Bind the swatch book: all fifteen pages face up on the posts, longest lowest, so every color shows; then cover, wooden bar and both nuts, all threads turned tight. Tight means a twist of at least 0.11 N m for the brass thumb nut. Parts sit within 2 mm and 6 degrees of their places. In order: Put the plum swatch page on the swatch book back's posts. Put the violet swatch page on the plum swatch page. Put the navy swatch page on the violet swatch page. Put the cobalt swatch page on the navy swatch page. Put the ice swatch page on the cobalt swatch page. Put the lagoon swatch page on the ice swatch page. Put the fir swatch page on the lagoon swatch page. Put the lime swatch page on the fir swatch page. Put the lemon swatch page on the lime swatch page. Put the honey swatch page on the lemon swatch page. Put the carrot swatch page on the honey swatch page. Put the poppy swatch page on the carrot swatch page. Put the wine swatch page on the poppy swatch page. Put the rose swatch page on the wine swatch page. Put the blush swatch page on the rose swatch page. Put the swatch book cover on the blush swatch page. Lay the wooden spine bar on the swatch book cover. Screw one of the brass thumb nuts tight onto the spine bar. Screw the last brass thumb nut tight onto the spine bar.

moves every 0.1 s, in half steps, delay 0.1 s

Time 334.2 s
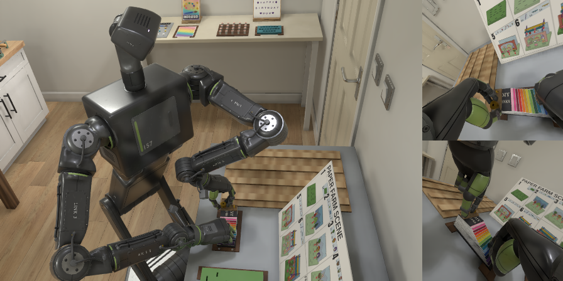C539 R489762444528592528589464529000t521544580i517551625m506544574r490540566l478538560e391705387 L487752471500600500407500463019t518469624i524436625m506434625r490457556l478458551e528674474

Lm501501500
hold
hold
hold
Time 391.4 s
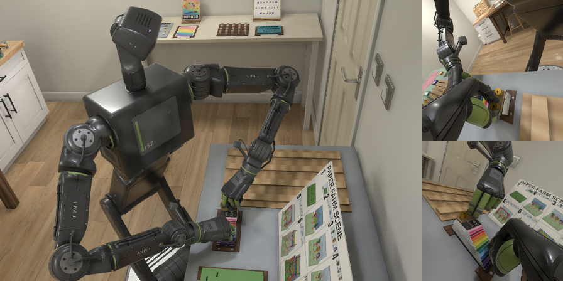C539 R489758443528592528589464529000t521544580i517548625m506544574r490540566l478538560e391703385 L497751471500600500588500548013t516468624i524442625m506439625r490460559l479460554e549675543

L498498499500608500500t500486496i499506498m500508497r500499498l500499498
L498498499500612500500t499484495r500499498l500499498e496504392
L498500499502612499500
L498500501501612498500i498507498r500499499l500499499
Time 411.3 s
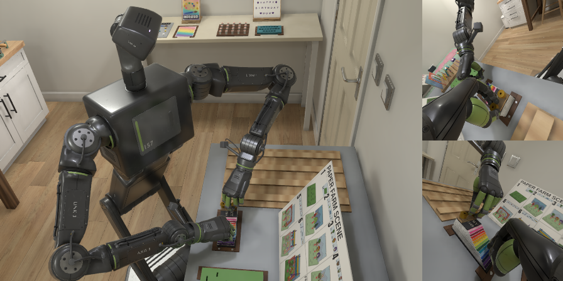C539 R489758444528592528589464529000t521544580i517548625m506544574r490540566l478538560e391703386 L496752471500600500562500578011t516467624i524444624m506438625r490460563l479461557e547677551

L500498500502570499500m500508497r500500497l500500498
L500498500500578500500l500500498
L500498500500592500500t499486496i499505499m500509497r500499497l500499498
L499498498500606500500t499484495i499506498m500509496l500499498
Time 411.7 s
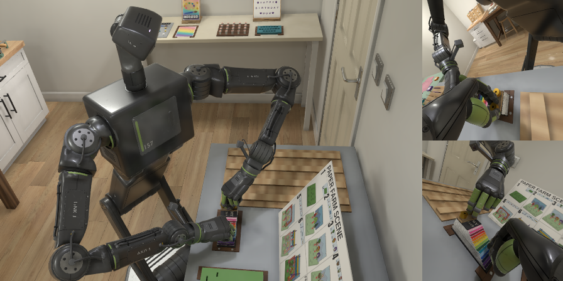C539 R489758443528592528589464529000t521544580i517548625m506544574r490540566l478538560e391703386 L497752471500600500592500540011t516467624i524444624m506438625r491460559l479460554e550675541

L498498499500612500500
L498500499502614499500r499499498l500499499e493504387
L498500499501614498500t497484495m500508497l500499499
L500500500501608498500
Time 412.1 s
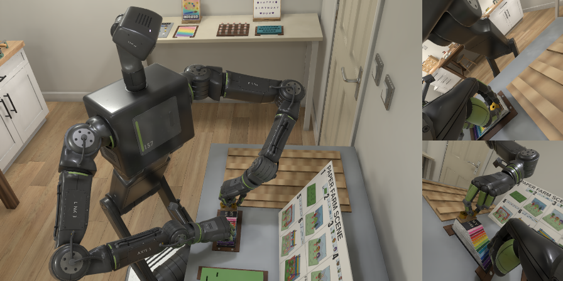C539 R489759443528592528589464529000t521544580i517548625m506544574r490540566l478538560e391703386 L497751471499600499592501461010t518467624i524444625m505440625r490459557l479459552e550677520

L499500498501580498500
L498500499501554498500e484496446
L498500499499540498500
L498500499499538498500
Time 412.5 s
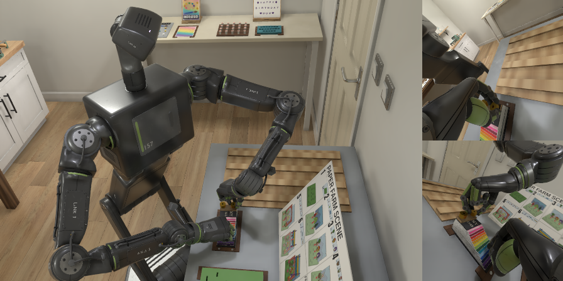C539 R489758443528592528589464529000t521544580i517548625m506544574r490540566l478538560e391703386 L497751471499600500556501417010t517467624i524445625m506438625r490458556l478458551e546677504

L498502501499538498500
L496500501499546498500
L496500499499572498500e478492448
L496502499499598498500t497485495i498504499m500510496r500499500
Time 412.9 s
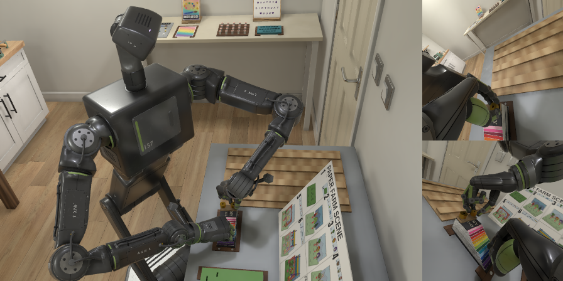C539 R489758443528592528589464529000t521544580i517548625m506544574r490540566l478538560e391703386 L497751471500600500525500403010t516467624i524445624m506438626r490458556l478458551e544676498

L496500499499610498500
L496500499500614500500e472480448
L496500499500614500500
L494500500499608498500
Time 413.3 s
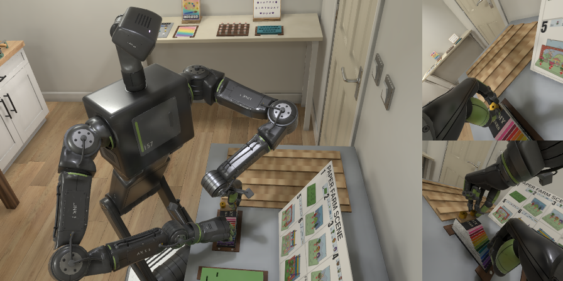C539 R489758443528592528589464528000t521544580i517548625m506544574r490540566l478538560e391703386 L497751470500600500460500409011t516467624i523444625m506438626r490458556l478458551e538673486

L494500502499582498500
L494500502500552500500
L497500503498526501500
L497500503t497485495i499505498
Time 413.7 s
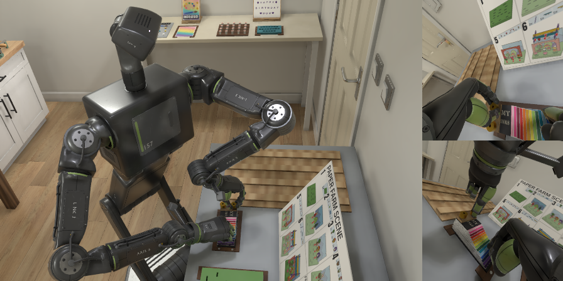C539 R489758443528592528589464529000t521544580i517548625m506544574r490540566l478538560e391703386 L497752470500600501409501458011t515467624i523444625m506438626r490457556l478458551e534669480

hold
hold
L497500503498488501500t498489496i499503499m500507497
L497500503498470501500t500497499i500501500m500502499
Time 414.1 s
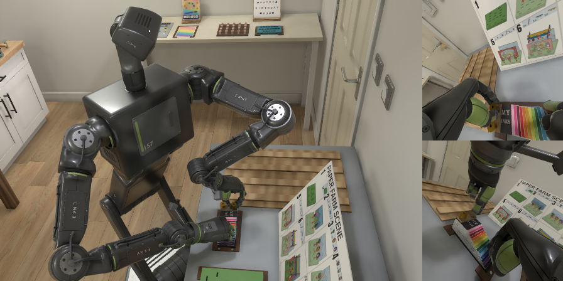C539 R489758443528592528589464529000t521544580i517548625m506544574r490540566l478538560e391703386 L497752470500600501408500462010t514467624i523445625m506438626r490457556l478458551e534668480

L497500503498444501500t501501500i500498500m500499500
L499500504499420502500t501503500i500496500m500497500
L500500506499402502500t501505500i500493500m500496500
L500498506498394501500t501507500i500490500m500495499r500502503l500501504e526518542
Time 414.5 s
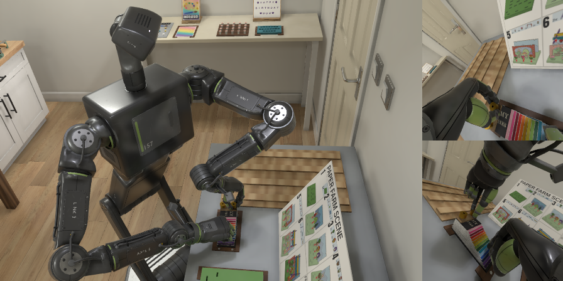C539 R489758443528592528589464529000t521544580i517548625m506544574r490540566l478538560e391703386 L497752470500600500429500429015t514468624i524442625m506435626r490457556l478458551e536672483

L499492504498392501500t500504500i500491500m500498499r500502506l500501503
L501488504498390501500i500495500m500501499r500501504l501502506
L501486504499392502500i500499500m500502500r500500502l501501504e534506569
L499486504501392502500i500502500r500500502l500500503e533498574
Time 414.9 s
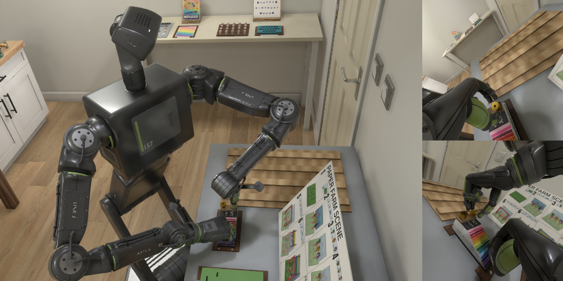C539 R489758443528592528589464529000t521544580i517548625m506544574r490540566l478538560e391703386 L497750470500600500503500400027t515474624i524432625m506432625r490459561l478460555e542675494

L499490504500392500500l500500502
L497496505498392501500r500500502
L497498505498394501500r500500502e522502598
L497498505498392501500r500500502l501500501
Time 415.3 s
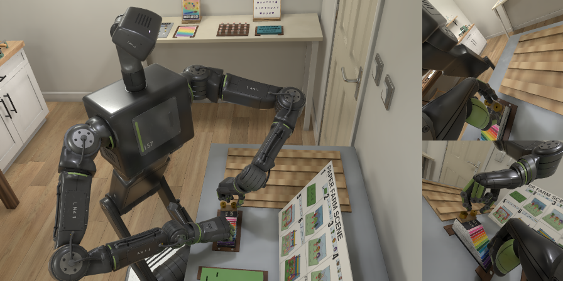C539 R489758443528592528589464529000t521544580i517548625m506544574r490540566l478538560e391703386 L497749471500600500575500434026t515474624i524433625m506433625r490459563l478460558e548676512

L497500503498392501500r500500502
L497500503498392501500r500500502e501492600
L497498503500400500500
L494498502500406500500
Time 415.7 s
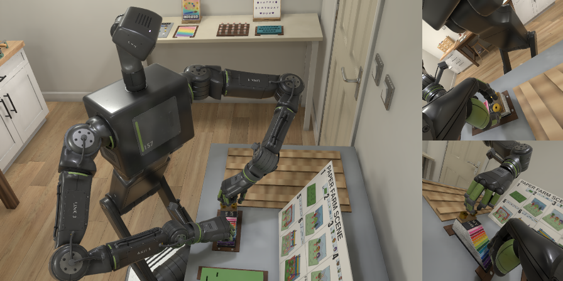C539 R489758443528592528589464529000t521544580i517548625m506544574r490540566l478538560e391703386 L497749471500600500600500510026t515474624i524433625m506433625r490459565l479461559e550675534

L494502502498412499500
L494506502498418499500e485514559
L494508500498428501500e481534554
L498510499498446501500e482536537
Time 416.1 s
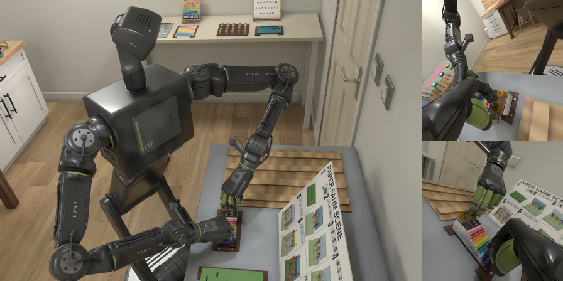C539 R489758443528592528589464529000t521544580i517548625m506544574r490540566l478538560e391703386 L496749471501600500572499569025t515474624i524433625m506433625r490459566l479460559e548675549

L499510498498468501500e487526521
L499504498500486500500
hold
hold
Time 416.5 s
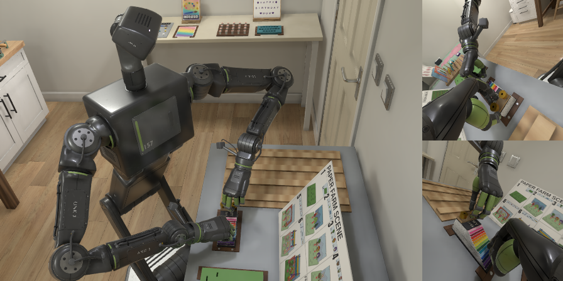C539 R489758444528592528589464529000t521544580i517548625m506544574r490540566l478538560e391703386 L496751471500600500551500586025t515474624i524433625m506433625r490459566l479460559e545681554

hold
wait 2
L497500503
hold
hold
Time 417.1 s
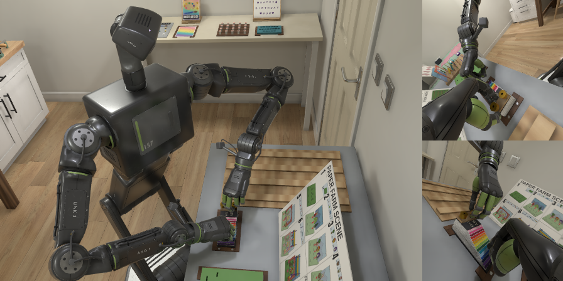C539 R489758443528592528589464529000t521544580i517548625m506544574r490540566l478538560e391703386 L496752471500600500551500586025t515474624i524433625m506433625r490459566l479460559e545681554

hold
Lt500496500i500504500m500505500
hold
Lt500496500i500504500m500505500
Lt500496500i500504500m500500499
Li500504500m500500499
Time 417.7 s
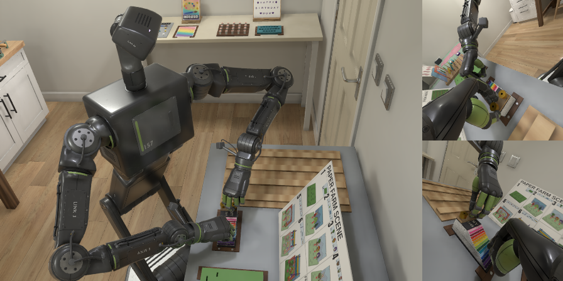C539 R489758443528592528589464529000t521544580i517548625m506544574r490540566l478538560e391703386 L496752471500600500551500586018t515470624i524437625m506436626r490459566l479460559e545681554

Lt500501500i500505500
Li500505500
Li500503500
Lt501494499i499502499m500502499r500500499
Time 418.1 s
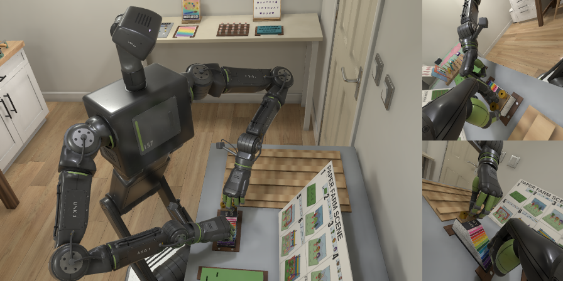C539 R489758443528592528589464529000t521544580i517548625m506544574r490540566l478538560e391703386 L496752471500600500551500586016t515470624i524442626m506436625r490459566l479460559e545681554

Lt501488497i499504498m500505498r500500497l500500498
Lt502484496i498505498m500507498
Lt501489497i499504498m500505498r500500497l501500497
L498498501500506500500i499504498m500506498r500500497
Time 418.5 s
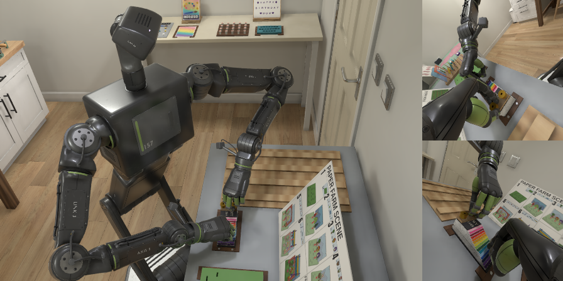C539 R489758443528592528589464529000t521544580i517548625m506544574r490540566l478538560e391703386 L496752471500600500551500586011t516466624i523443625m506436625r490460563l479460558e545681554

L498498501500520500500t500491497l501500498
L498498501500540500500r500500497l500500498
L500498500500560500500e516478457
L500498500500572500500t499490497m499507498r500499497l500500498
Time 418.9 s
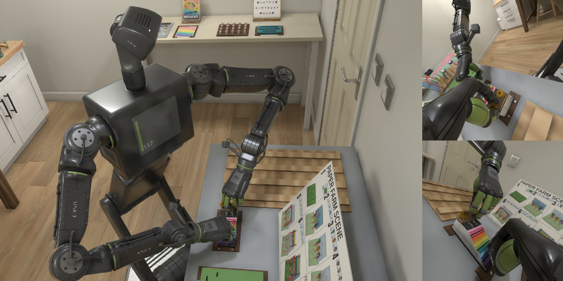C539 R489758443528592528589464529000t521544580i517548625m506544574r490540566l478538560e391703386 L496752472500600500568500574011t516466624i523444624m507437625r490460560l479460555e546679552

L500498500500584500500t499488496i499504499m499508497r500499497l500499498
L500498500502596499500t499486496i499505499l500499498
L499498498502602499500t499485495m500508497r500499498l500499498
L498498499500604500500e503504401
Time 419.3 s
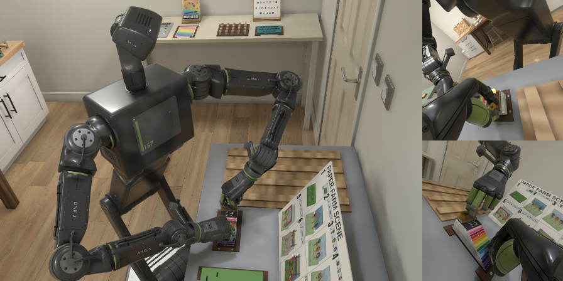C539 R489758444528592528589464529000t521544580i517548625m506544574r490540566l478538560e391703385 L497752472500600500598500518010t516466624i523445624m506437625r490459557l479459552e549678539

L498498499500606500500t498485495r499499499l500499499
L498498501500496500500
Lt495485495i499507497m501505498r499499499
L499500502
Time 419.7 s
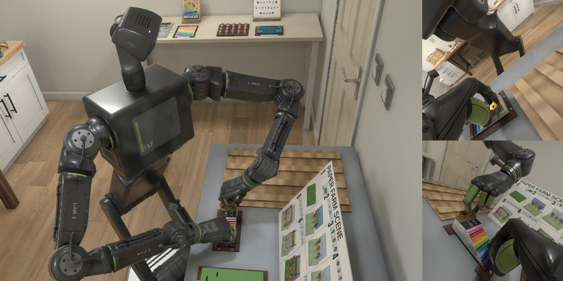C539 R489759443528592528589464529000t521544580i517548625m506544574r490540566l478538560e391703386 L497751471499600500599501490010t518465624i524443625m506437625r490458556l478458551e550678527

hold
Lt496486495i499504499
Lt496488496
Lt498494498i499502499m500503498
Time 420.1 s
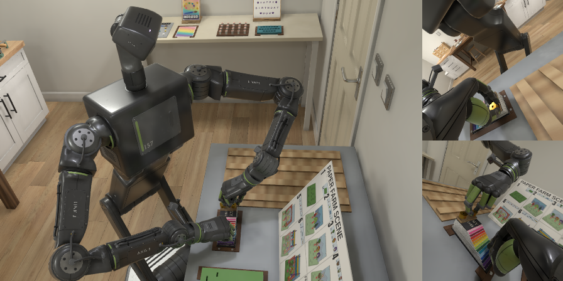C539 R489758443528592528589464529000t521544580i517548625m506544574r490540566l478538560e391703386 L497751471499600500600501491010t517465624i524444625m506437625r489457556l478458551e550679530

Lt500501500i500500499m500499500
Lt500502500i500498499m500497500
Lt500504500i500496500m500495500
Lt500504500
Li500498500
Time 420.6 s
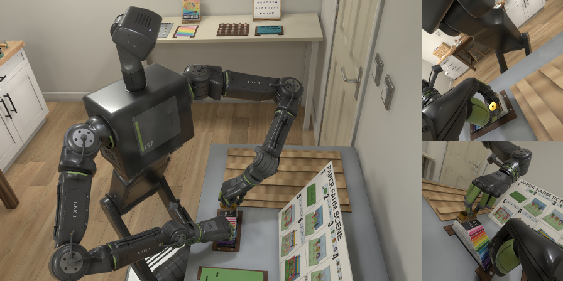C539 R489758443528592528589464529000t521544580i517548625m506544574r490540566l478538560e391703386 L497751471499600499600501491014t517468624i524441624m506436624r489457556l478458551e550679530

Li500499500m500496501
Lm500495502
hold
Lm499494502
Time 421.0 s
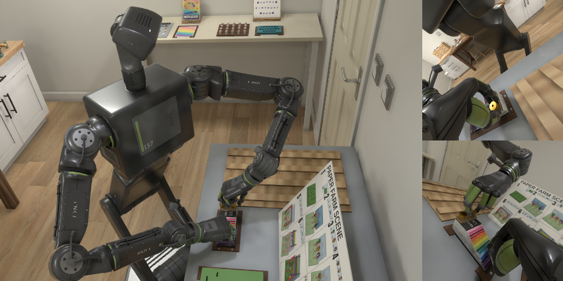C539 R489758443528592528589464529000t521544580i517548625m506544574r490540566l478538560e391703386 L497751471499600499600501491019t517471624i524439625m506434624r489457556l478458551e550679530

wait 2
Lm500494502
hold
Li500501500m500493502
Lm500493501
Li500501499
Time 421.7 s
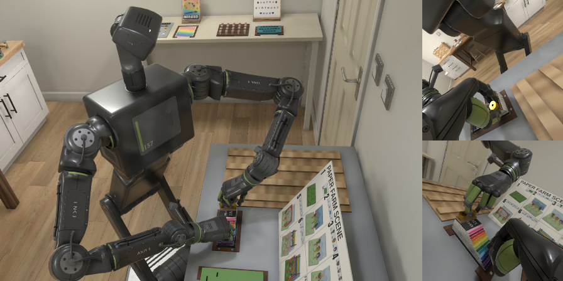C539 R489758443528592528589464529000t521544580i517548625m506544574r490540566l478538560e391703386 L497751471499600499600501491020t517471624i524439625m506433625r489457556l478458551e550679530

hold
Li499502499
Lm500494502
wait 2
L496500499501500498500t498496500i500497501m500497501r501502510l501503509
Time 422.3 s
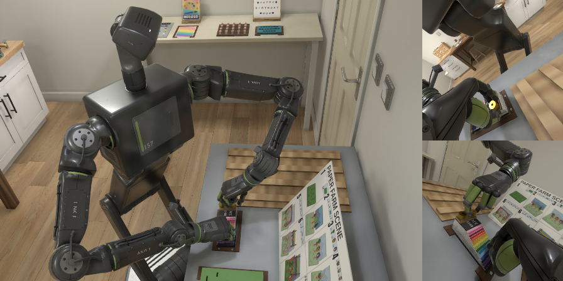C539 R489758443528592528589464529000t521544580i517548625m506544574r490540566l478538560e391703386 L497751471499600499600501491021t517471624i524438624m506432625r489457556l478458551e550679530

Lm500498500
hold
Lt499497500l500500502
Lt500497500
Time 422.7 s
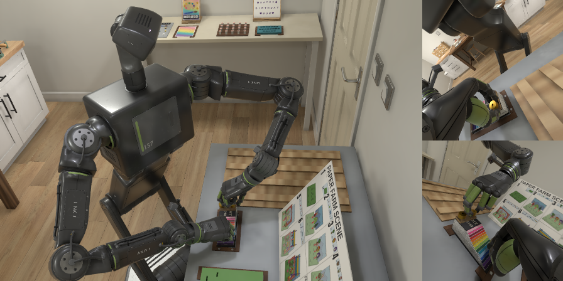C539 R489758443528592528589464529000t521544580i517548625m506544574r490540566l478538560e391703386 L497751471500600500600500491019t515467624i524436625m506432624r491460565l479461560e550679529

hold
Lt500497500
Lt500499500i499501500m500499501
Lt501493498i499504499m500502500r500500499l500499498
Lt501487495i499507498m500505499r500500497l501500497
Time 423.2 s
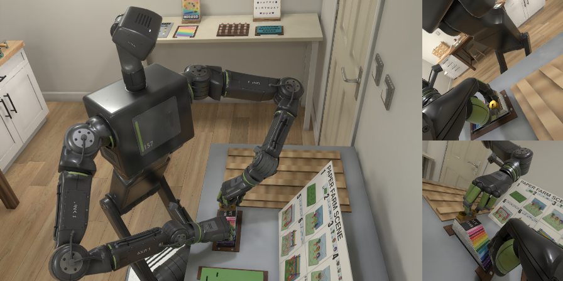C539 R489758443528592528589464529000t521544580i517548625m506544574r490540566l478538560e391703386 L497751471500600500600500491016t515465624i524435625m506432624r491459566l479461560e550679529

Lt502485494i499507498m500505498l501500497
Lt501485495i499507498m500506498r499500497l501499497
Lt501486495r499500497l501500497
Ll500500498
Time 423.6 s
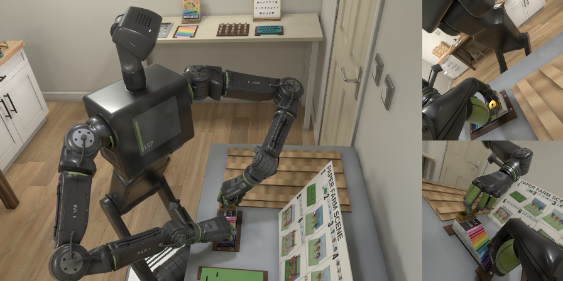C539 R489758443528592528589464529000t521544580i517548625m506544574r490540566l478538560e391703386 L497751471500600500600500491012t516463623i523438625m506433624r490460563l479461556e550679529

Lr500500497l500500498
hold
Lr500499497l500499498
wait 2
L498498501t500493498i500503499m500503499
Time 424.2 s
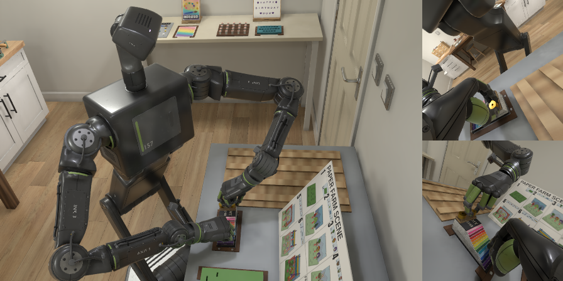C539 R489758443528592528589464529000t521544580i517548625m506544574r490540566l478538560e391703386 L497751471500600500600500491012t515463624i523438625m506434624r490459557l478460552e550679529

L498496501t501500500i500501500m500501500r500501501l500500501
L500496500t500502500i500498500m500498500
L500494500t500502500i500497500m500497500
L502490499
L500488500500502500500i500499500m500501500
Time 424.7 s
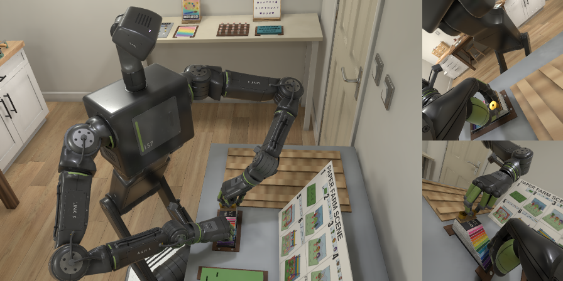C539 R489758443528592528589464529000t521544580i517548625m506544574r490540566l478538560e391703386 L497751471500600500600500491017t515466624i524436625m506432624r490460558l478460553e550678529

L496488501500516500500m500504500
L494488500500534500500t500504500r500500502l500500502
L496492499500564500500t500505500i500499500r500501503l500500503e497494434
L498496499501590498500t500505500m500500501r500499504e491494409
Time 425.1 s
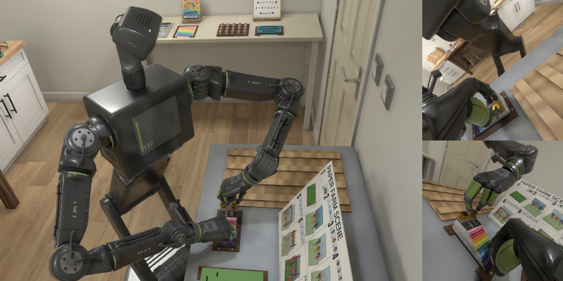C539 R489758443528592528589464529000t521544580i517548625m506544574r490540566l478538560e391703386 L497748471500600500598500478017t515467624i524435625m506434624r490460559l478460554e550678526

L499498498501604498500r500500504
L499498498502602499500i500499501r500499503l500500502e478498408
L499498498502578499500t500501500r500500502
L498498501502546499500r500500502
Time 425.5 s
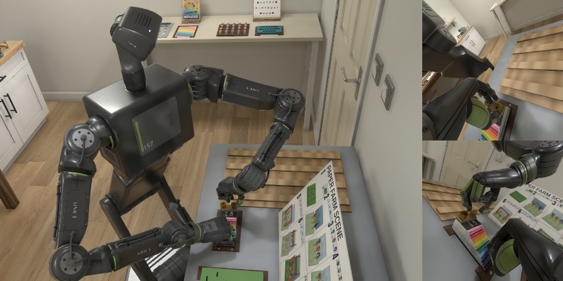C539 R489758443528592528589464529000t521544580i517548625m506544574r490540566l478538560e391703386 L497748470500600500559500419023t515472624i524434625m506434625r490460564l478460557e547677507

L499498502499522498500l501500501
Lm500499500l501501502
L501498502500500500500
hold
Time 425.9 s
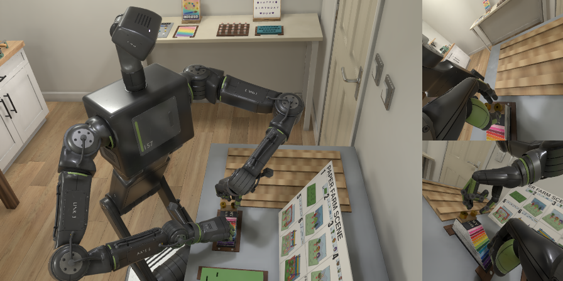C539 R489758443528592528589464529000t521544580i517548625m506544574r490540566l478538560e391703386 L497748470500600500540500408023t515472624i524434626m506434625r490460566l478460559e545677502

hold
hold
hold
hold
L498506501
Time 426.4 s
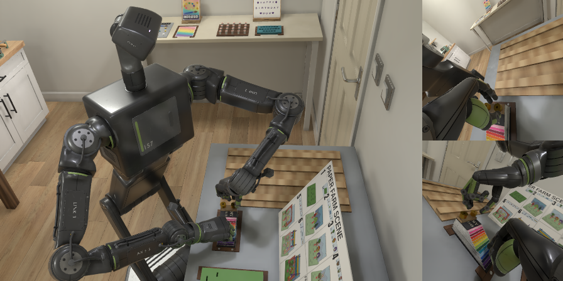C539 R489758443528592528589464529000t521544580i517548625m506544574r490540566l478538560e391703386 L497748470500600500540500408024t515472624i524434626m506433625r490460566l479461560e545677502

L498512501
L499512502
L499510502
L499506502
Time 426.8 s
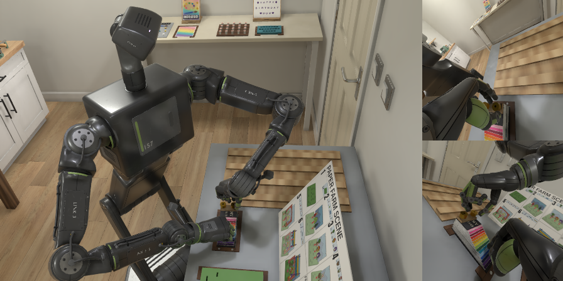C539 R489758443528592528589464529000t521544580i517548625m506544574r490540566l478538560e391703386 L497751470500600500540500408024t515472624i524434626m506433625r490460566l479461560e545678502

L499504502
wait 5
L501498502
hold
hold
hold
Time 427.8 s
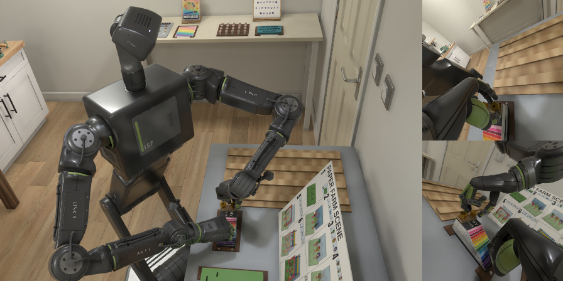C539 R489758443528592528589464529000t521544580i517548625m506544574r490540566l478538560e391703386 L497752470500600500540500408024t515472624i524434626m506433625r490460566l479461560e545679502

Lt500497500i500506499m500505500
hold
Lt500497501i500506500
Lt500497500i500504500m500505500
Lt500501500i500504500m501500500
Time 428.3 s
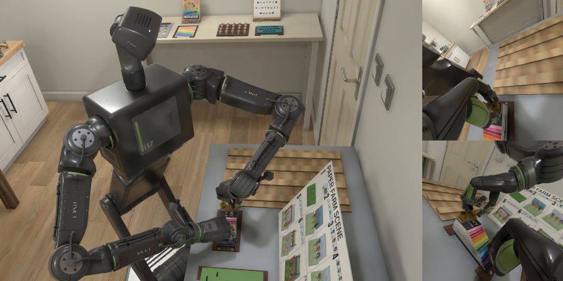C539 R489758443528592528589464529000t521544580i517548625m506544574r490540566l478538560e391703386 L497752470500600500540500408017t515470625i524439625m506438625r490460566l479461560e545679502

Lt500496499i499502499m500501499
L500498500t501489497i499504498m500504497r500500498l500500498
Lt501484496i499505498m499507497r500500497
L498498501500510500500t501489497m500505498l501500497
L498498501500526500500m500506498r500500497
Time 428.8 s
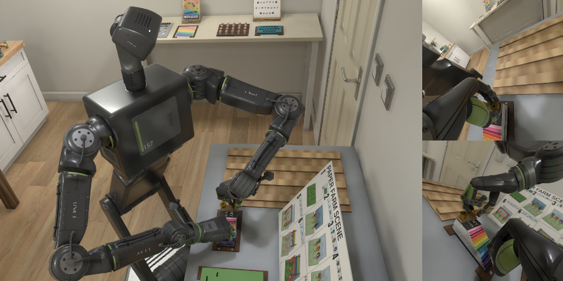C539 R489758443528592528589464529000t521544580i517548625m506544574r490540566l478538560e391703386 L497752470500600500539500408013t516467624i524441625m506438625r490460564l478461558e545679502

L498498501500554500500t500490497r500500497l501499498e486488460
L498498501500586500500l501500498
L498498499499604498500r500500497l500500498
L497498497499610498500e471470438
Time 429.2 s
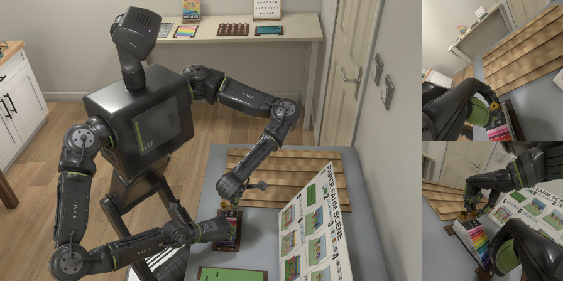C539 R489758443528592528589464529000t521544580i517548625m506544574r490540566l478538560e391703386 L497752470500600500491500400013t516468624i524441625m506438625r490460561l479460555e542677494

L498498499499612498500t499489496i498506498r500499497l500500498e467448435
L498498499501610498500t499487496i498507498m500508497l500499498
L498496499502594499500t500486495i498508497l500499498
L498496499500568500500m500509496r499499499
